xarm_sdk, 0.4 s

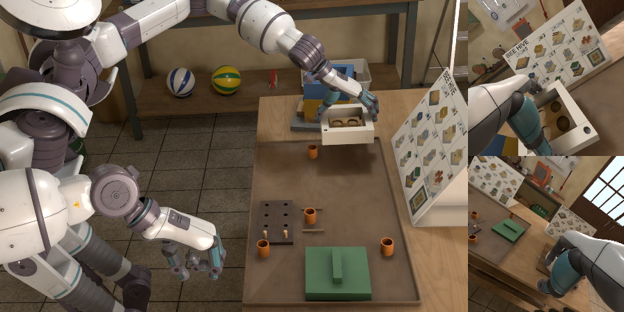R 396 -499 281, -1 0 -100, 99 -13 -1, 21, tips 21 29 153, 23 86 155, 9 55 93. L 829 209 145, 0 1 -100, -99 13 0, 119, tips 22 28 144, 30 -142 146, 6 -141 147. Base. Camera 516 -1236 1054, -3 82 -57, 99 -4 -10
right.set_servo_cartesian([396.0, -499.0, 280.6, -179.6, 0.2, 82.7])
right.set_gripper_position(148)
right.move_thumb(20.8, 29.4, 153.0)
right.move_index(22.6, 86.4, 154.6)
right.move_middle(8.9, 54.8, 92.9)
left.set_servo_cartesian([829.2, 209.3, 145.0, -180.0, 0.4, -97.2])
left.set_gripper_position(850)
left.move_thumb(21.6, 28.1, 144.1)
left.move_index(30.1, -142.0, 145.9)
left.move_middle(5.8, -141.4, 147.5)
base.move(0.0, 0.0, 0.0)

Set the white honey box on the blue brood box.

right.set_servo_cartesian([396.0, -498.8, 281.0, -179.6, 0.3, 82.7])
right.set_gripper_position(147)
right.move_thumb(20.9, 29.1, 153.1)
right.move_index(22.6, 86.2, 154.5)
right.move_middle(8.9, 54.9, 93.1)
left.set_servo_cartesian([794.0, 254.7, 225.1, -180.0, 0.2, -100.5])
left.move_thumb(20.5, 3.1, 152.1)
left.move_index(28.8, -120.9, 152.5)
left.move_middle(5.8, -129.7, 150.1)
base.move(0.3, 0.1, 0.0)
